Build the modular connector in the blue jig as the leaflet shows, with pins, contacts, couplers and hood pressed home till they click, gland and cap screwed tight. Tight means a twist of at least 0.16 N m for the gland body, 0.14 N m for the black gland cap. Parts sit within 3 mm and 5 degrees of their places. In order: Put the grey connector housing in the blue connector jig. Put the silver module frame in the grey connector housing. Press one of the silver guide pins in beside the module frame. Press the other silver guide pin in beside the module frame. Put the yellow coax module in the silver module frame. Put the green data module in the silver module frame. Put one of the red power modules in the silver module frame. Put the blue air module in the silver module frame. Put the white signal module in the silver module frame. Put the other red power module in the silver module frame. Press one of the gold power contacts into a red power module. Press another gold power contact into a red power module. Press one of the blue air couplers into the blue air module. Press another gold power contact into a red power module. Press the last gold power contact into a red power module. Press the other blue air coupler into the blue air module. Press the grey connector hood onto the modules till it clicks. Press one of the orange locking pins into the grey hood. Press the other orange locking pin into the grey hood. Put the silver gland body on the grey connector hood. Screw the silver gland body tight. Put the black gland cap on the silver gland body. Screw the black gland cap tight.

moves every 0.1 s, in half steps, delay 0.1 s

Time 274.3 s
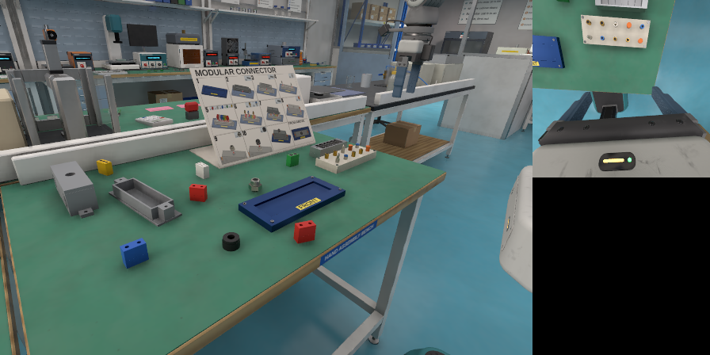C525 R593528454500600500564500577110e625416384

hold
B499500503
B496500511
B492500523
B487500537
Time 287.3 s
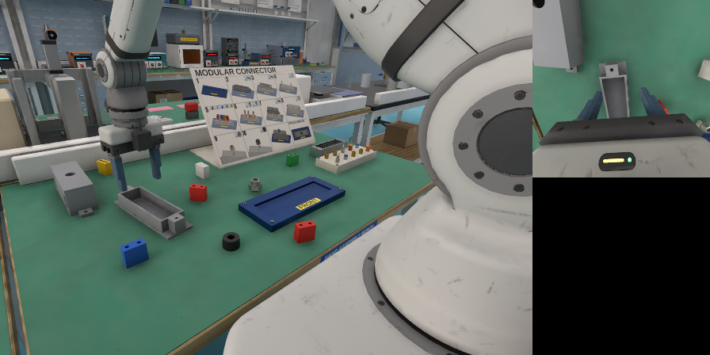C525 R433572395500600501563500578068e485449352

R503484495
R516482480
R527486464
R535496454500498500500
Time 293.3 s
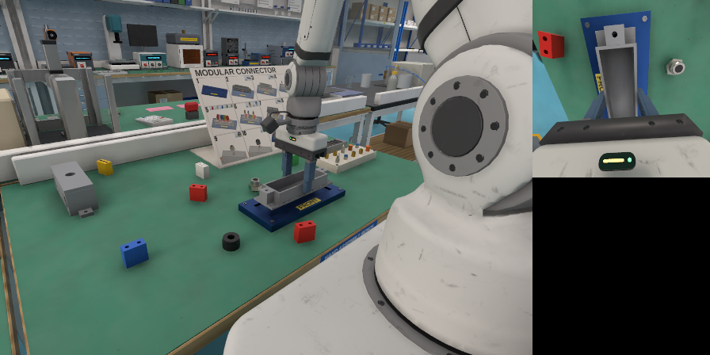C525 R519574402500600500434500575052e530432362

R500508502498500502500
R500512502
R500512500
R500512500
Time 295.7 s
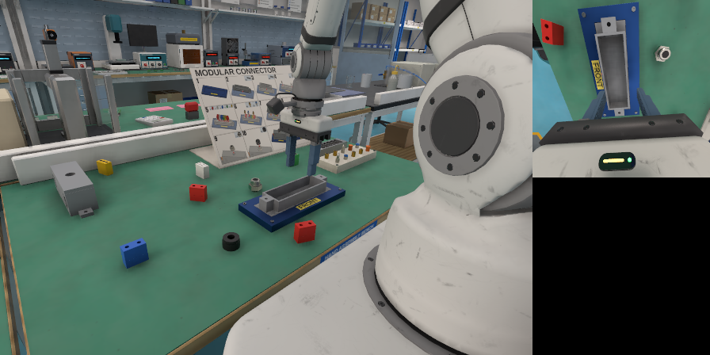C525 R525565416499600500434500575055e534431361

R539496598
R539498598502498500500
R542500600
R542500600
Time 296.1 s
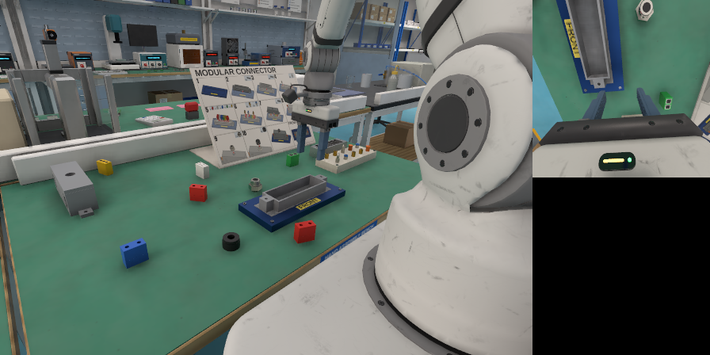C525 R532565434499600500433500574055e539438371

R539502598
R539502598
R539500598
R540500600
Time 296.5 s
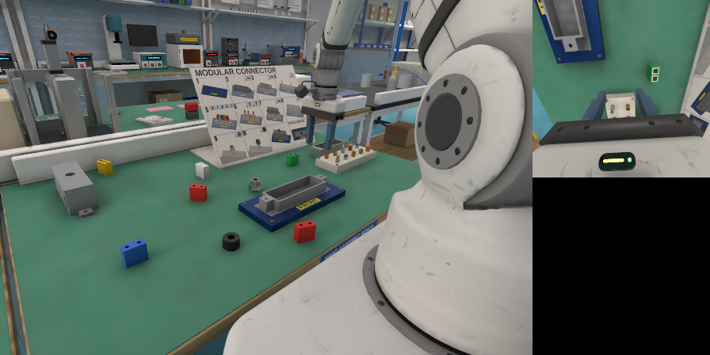C525 R541565454499600500433500574055e543449381

R539500598
R541502598
R541504596
R538506594
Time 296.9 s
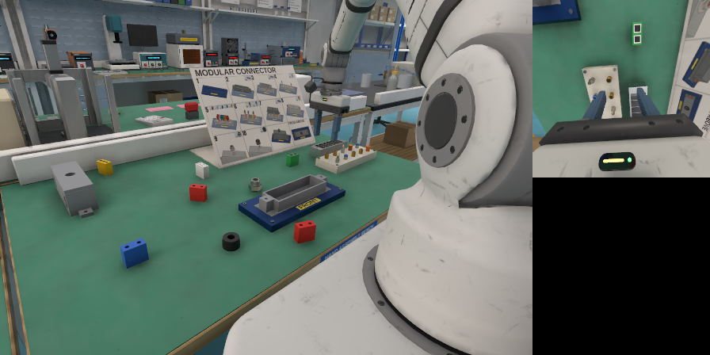C525 R549565474499600500433500574055e548465391

R535512587
R531522579
R522528557502498500500
R511530530
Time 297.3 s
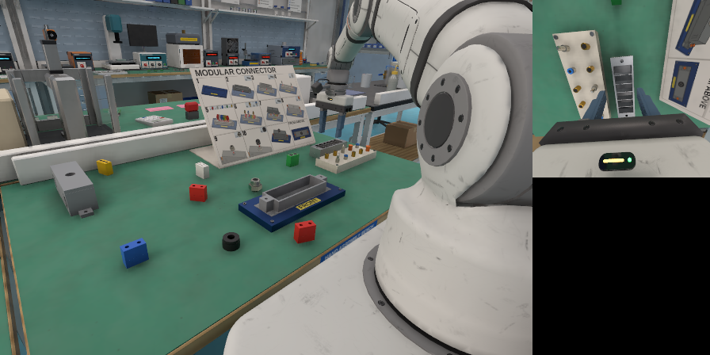C525 R556569490499600499433500574055e551489399

R502520510
R500508502
hold
hold
R500506500
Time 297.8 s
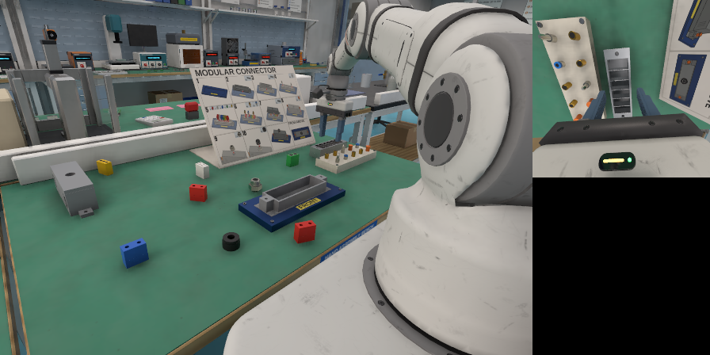C525 R556572491499600500433500574055e551493400

R502512500
R502520498
R502524498
R500524498
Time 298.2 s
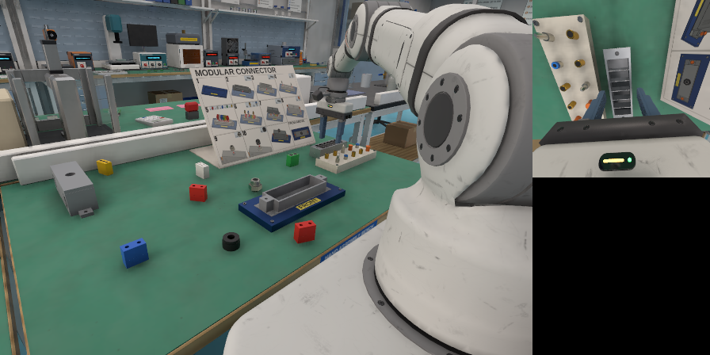C525 R557575491499600500433499574055e551495400

R500516500
R500506500
hold
R500500500500500500460
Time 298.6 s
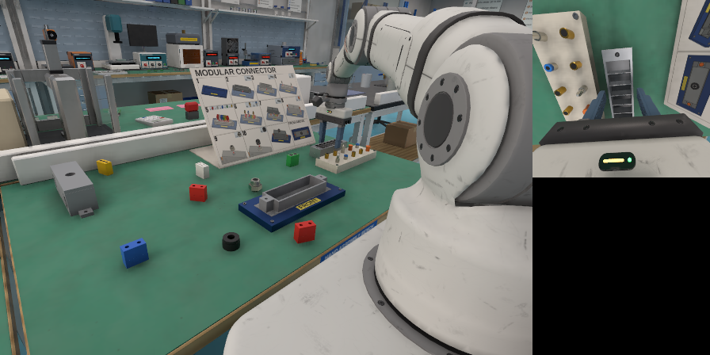C525 R557578491499600500433499574055e551496401

R500500500500500500460
R500500500500500500460
R500498500500500500460
R500498500500500500460
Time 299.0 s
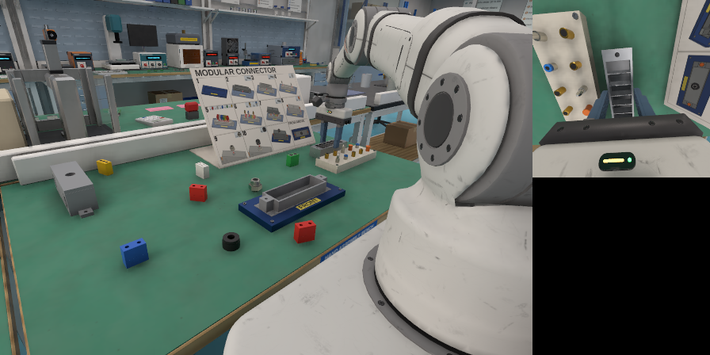C525 R557578491500600500433499574043e551496401

R500500500500500500490
R500500500500500500490
R500500500500500500490
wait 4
R500488500
R502472500
R502442500
R499420494
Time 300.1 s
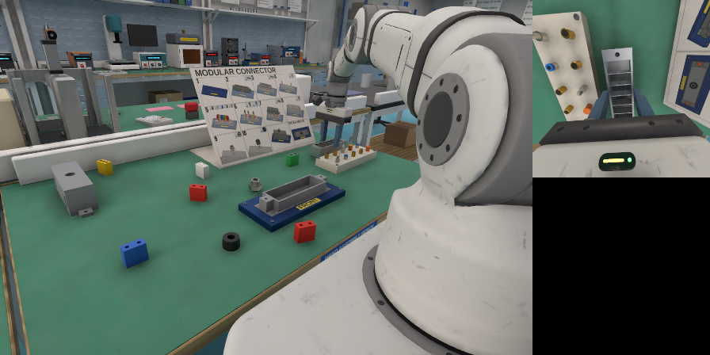C525 R557575491500600500433500574043e551493400

R488414474
R479424447
R467448421
R461472402
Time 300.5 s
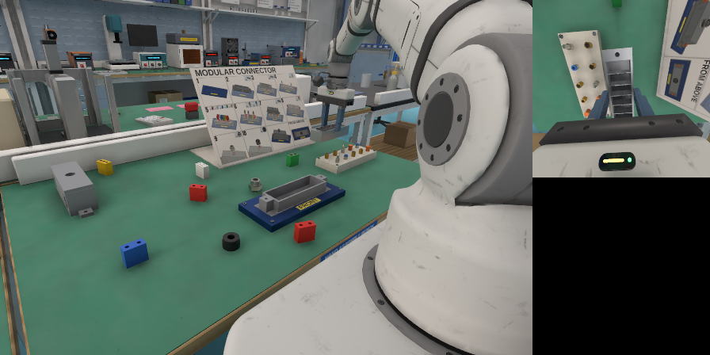C525 R554559484500600501433499574043e549470393

R457490395
R457492393
R457496393498502500500
R457496395
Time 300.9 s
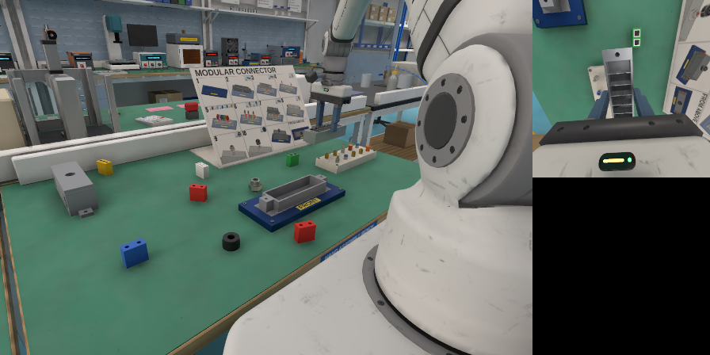C525 R543557460500600501433499574043e544449381

R459496394
R457496395500500500500
R457496395
R457496395
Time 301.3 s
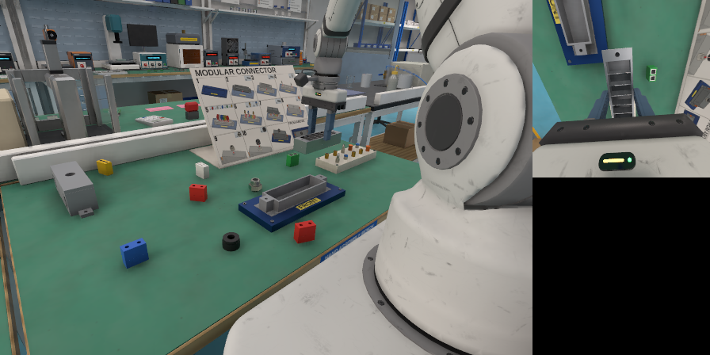C525 R535558441500600501433499574043e540436369

R460496396
R460498396
R458500400
R462506406
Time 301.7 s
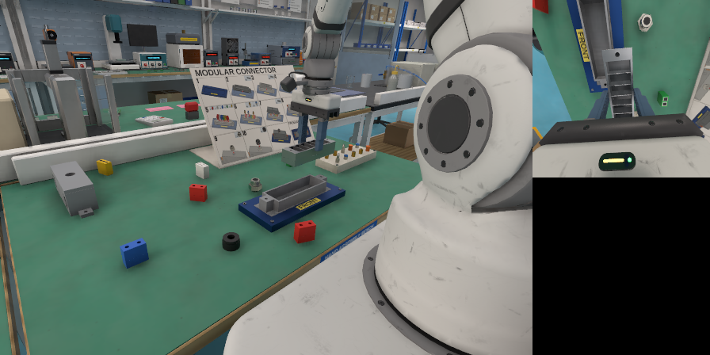C525 R526558419500600501433499574043e536428357

R466516417
R473528430
R483532459
R495530485
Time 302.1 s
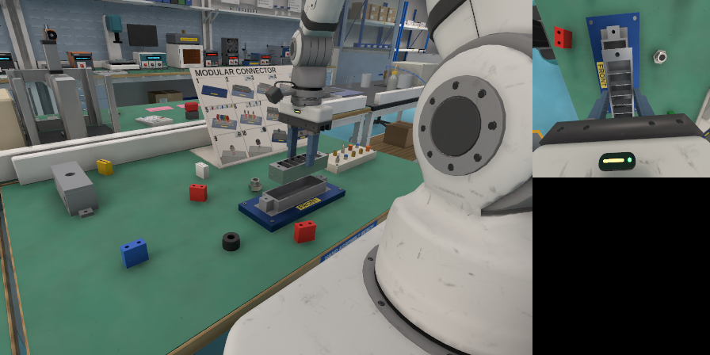C525 R520562403500600501433499574043e532426354

R500516498
hold
hold
R500498500
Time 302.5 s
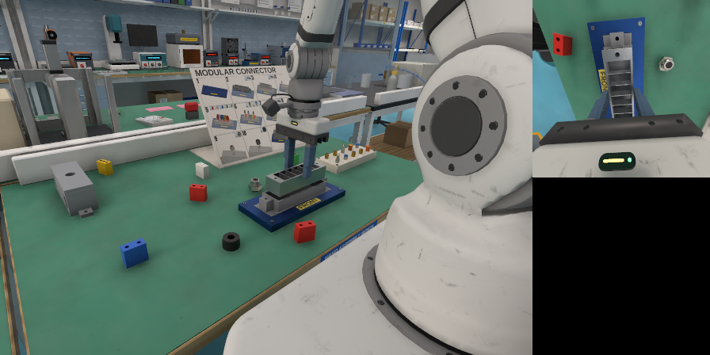C525 R519566403499600501433499574043e531427356

hold
R500502500
R502506500
R502512500
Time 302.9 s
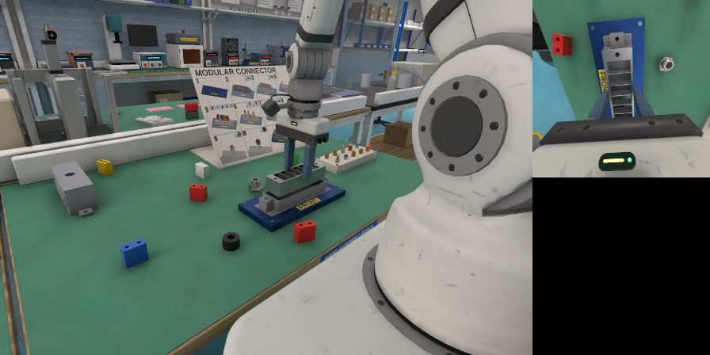C525 R519566403499600501433499574043e531428357

R500516500
R500518500
R500518500
R502520502500500500490
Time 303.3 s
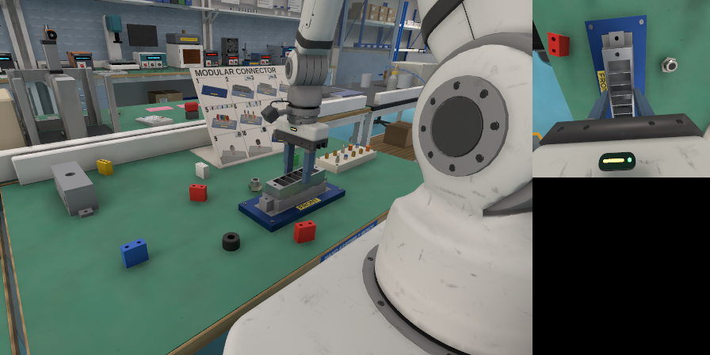C525 R519570403500600501433499575043e530430360

R502516502500500500490
R502514502500500500490
R502512502
hold
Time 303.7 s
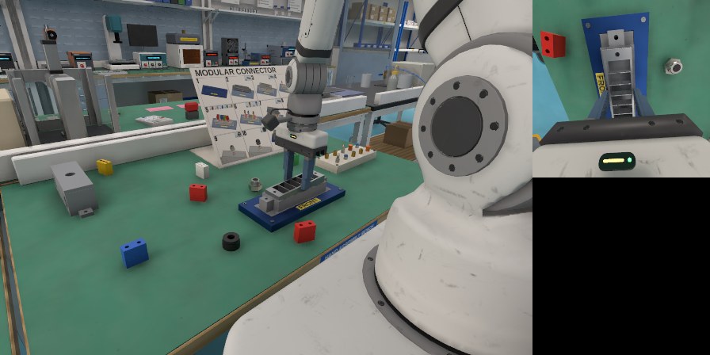C525 R519574403499600500434499575044e530432362

R500502500502500498500
hold
hold
R500500500
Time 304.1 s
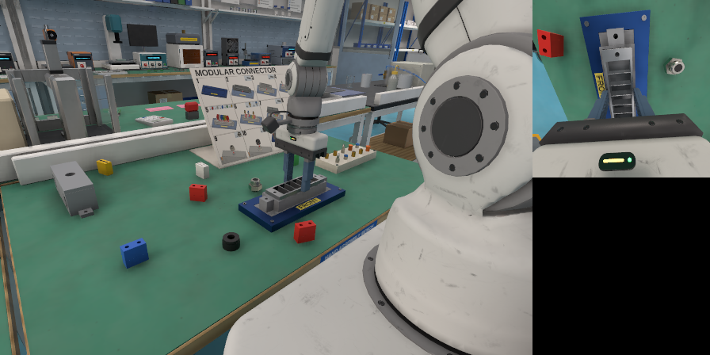C525 R519574403500600500434500575043e530432362

hold
hold
R500498500500500500500
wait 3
R500500500500500500510
R500500500500500500508
hold
hold
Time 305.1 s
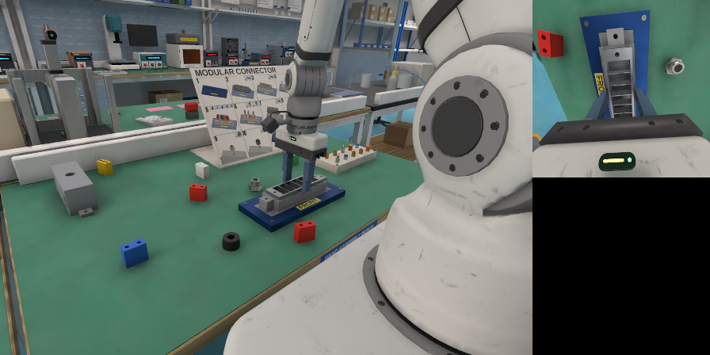C525 R519574403500600500433500575051e530433362

R500496500
R502490500
R502478502
R506462507502502500500
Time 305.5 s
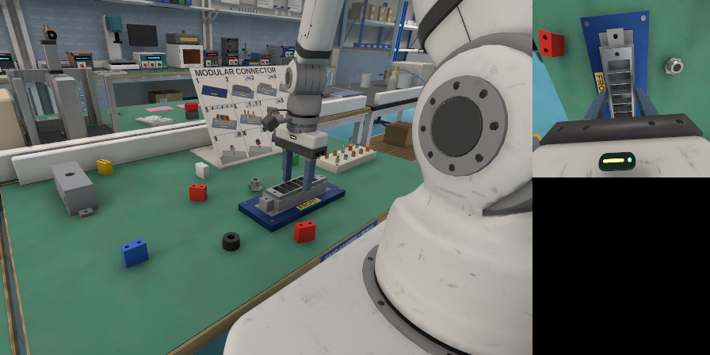C525 R519572403500600500434500575051e530431361

R516454525502504500467
R532462553500508500500
R545476578498510500500
R554488589498512500500
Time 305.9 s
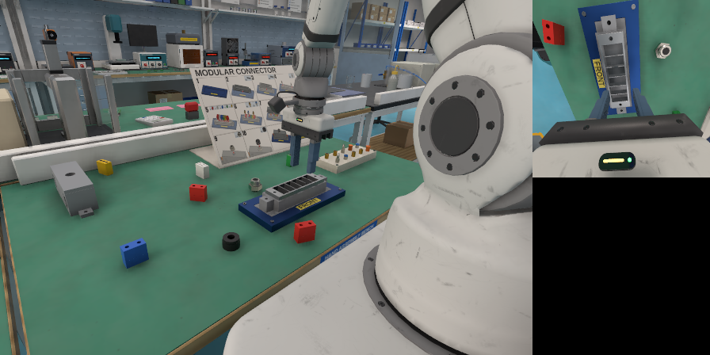C525 R525564413500600500437499578032e535430360

R554492589500512500500
R556496588502512500500
R554498591502512500500
R554500591500512500500
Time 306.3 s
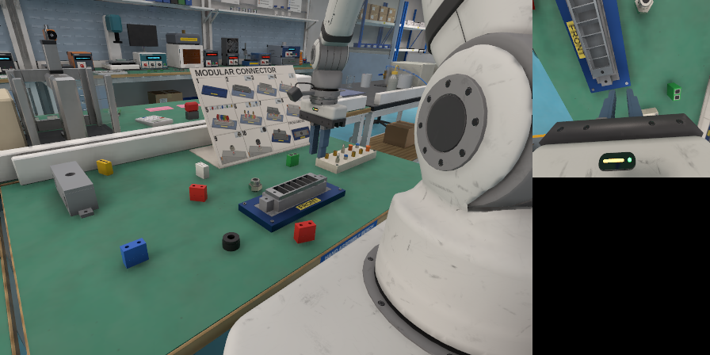C525 R537563431499600501444499583018e541436368

R554498589500512500500
R556498588500512500500
R556498590502512500500
R554500591502512500500
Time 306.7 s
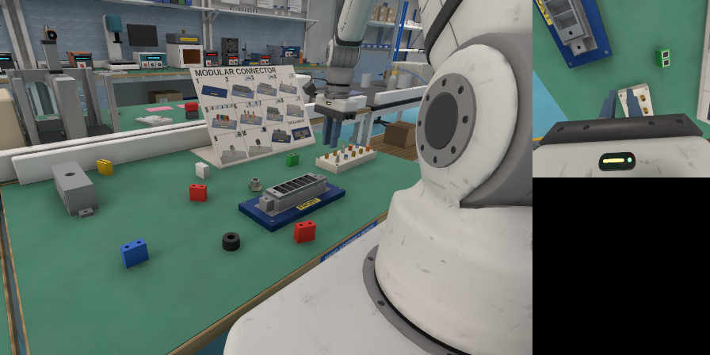C525 R550563452499600500453499588018e547446378

R554500589500512500500
R551502585500512500500
R550506581502512500500
R544514572502510500500
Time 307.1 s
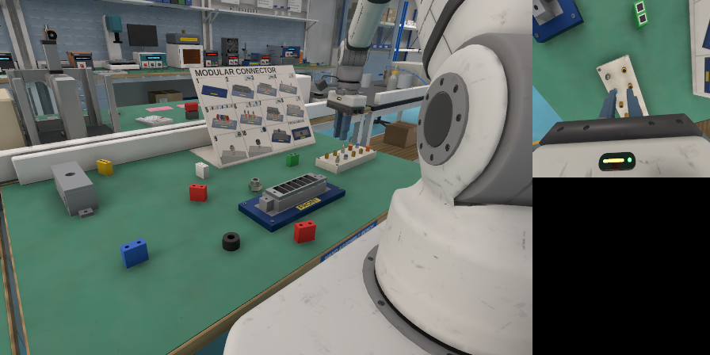C525 R560563467499600500459499591018e553459387

R537522558502508500500
R522526534
R509522514500502500500
hold
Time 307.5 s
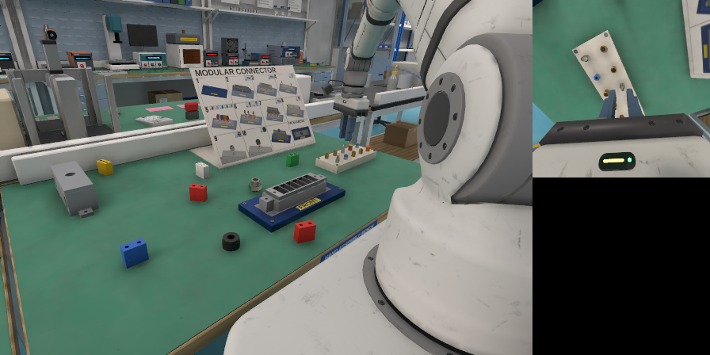C525 R565568475499600500463499593018e556469392

R500502502
hold
hold
R500506500
R500512500502500498500
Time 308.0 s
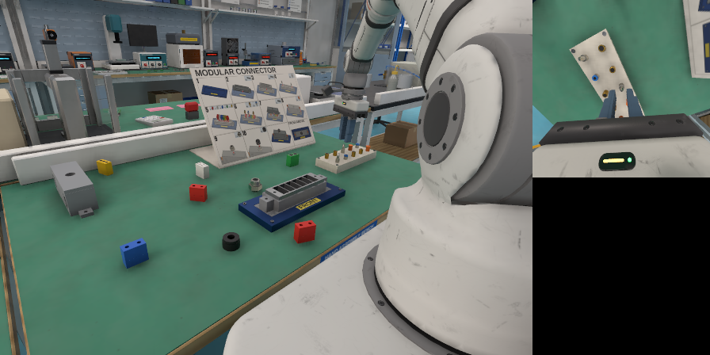C525 R565568476499600500463499593018e556470393

R500524500
R498530500
R500528502
R500518502
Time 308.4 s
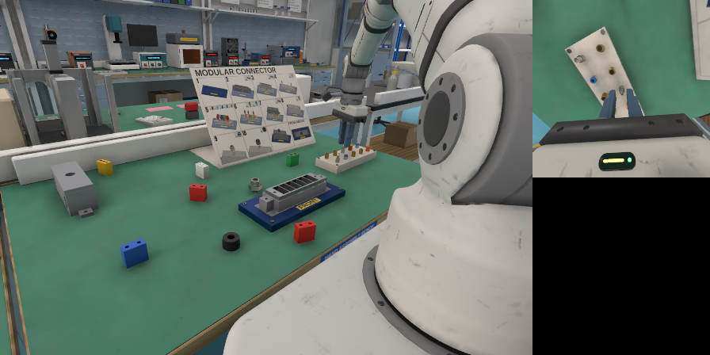C525 R565574476500600501463499593018e556472394

hold
R500502498
R500500498500500500481
hold
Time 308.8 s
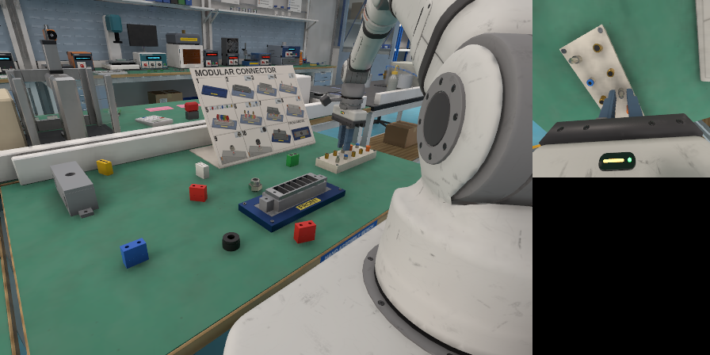C525 R565575476500600501463499593018e556473394

hold
hold
hold
hold
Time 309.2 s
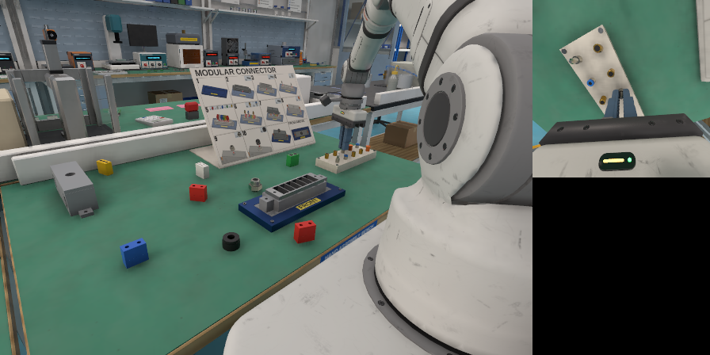C525 R565575476500600501463499593006e556473394

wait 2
R500488500
R500478500
R500466500
R500458498
R494440489
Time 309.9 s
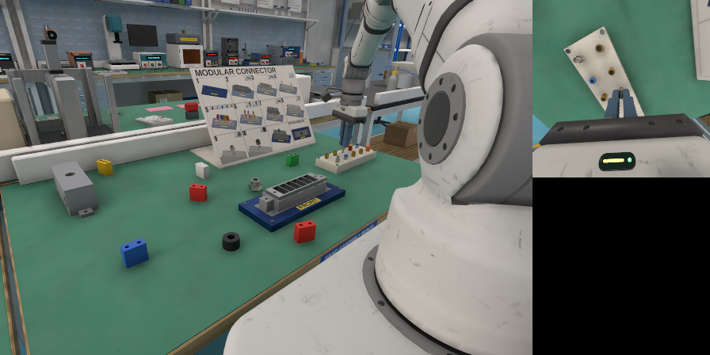C525 R565570476500600501463499593006e555469392

R484432471
R469444441
R457468415
R451488402
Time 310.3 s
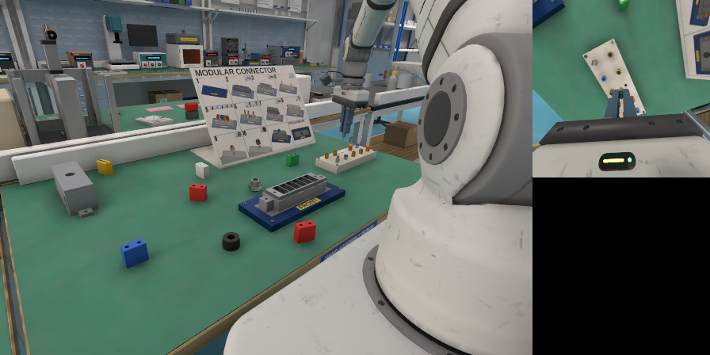C525 R560559468500600501463499593006e552454384

R450494400
R448498401
R450498400
R451500402
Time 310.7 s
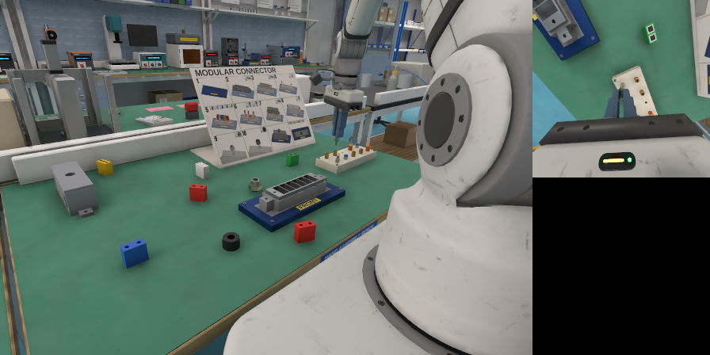C525 R549558447500600501463499593006e547440373

R451500402
R451502404
R452504408
R457512415
